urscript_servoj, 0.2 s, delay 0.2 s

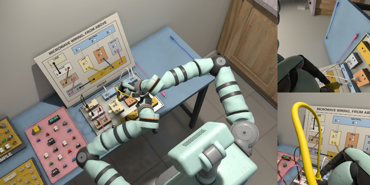R joints 97 49 -71 107 75 -62 126, 539 47 231, 2 66 -75, 100 -3 0, 2, tips 13 28 104, 13 48 106, 6 37 56. L joints 85 35 -51 126 81 -119 58, 460 -5 231, 59 27 -76, -45 89 -4, 2, tips 12 -28 104, 13 -48 106, 5 -38 52. Torso joints 232. Base. Camera 3 237 1289, 42 -23 -88, -58 -82 -6
servoj([1.6931, 0.8519, -1.2426, 1.8663, 1.3074, -1.0751, 2.1911]) # right
rq_move(249) # right
set_thumb([0.013, 0.028, 0.104]) # right
set_index([0.013, 0.048, 0.106]) # right
set_middle([0.006, 0.037, 0.056]) # right
servoj([1.4842, 0.6068, -0.8817, 2.1920, 1.4192, -2.0781, 1.0048]) # left
rq_move(249) # left
set_thumb([0.012, -0.028, 0.104]) # left
set_index([0.013, -0.048, 0.106]) # left
set_middle([0.005, -0.038, 0.052]) # left
set_torso([0.232])
set_base([0.000, 0.000, 0.0000])

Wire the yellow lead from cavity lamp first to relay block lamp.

servoj([1.5405, 0.7991, -1.2754, 1.8672, 1.0743, -1.0317, 2.2291]) # right
rq_move(253) # right
set_thumb([0.013, 0.033, 0.103]) # right
set_index([0.014, 0.042, 0.104]) # right
set_middle([0.006, 0.037, 0.055]) # right
servoj([1.3288, 0.5806, -0.9760, 2.1905, 1.1877, -1.9732, 0.9378]) # left
rq_move(255) # left
set_thumb([0.013, -0.040, 0.101]) # left
set_index([0.016, -0.036, 0.101]) # left
